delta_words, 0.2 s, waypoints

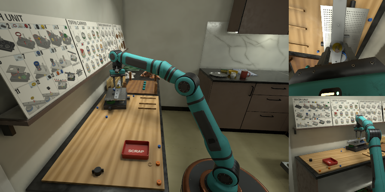R -200 407 1095, 0 100 -1, -93 0 -36, 44. Camera 579, 1 42 91, 100 -2 0

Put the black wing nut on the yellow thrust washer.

R right 12 up 12 near 39 ccw 5 open 13
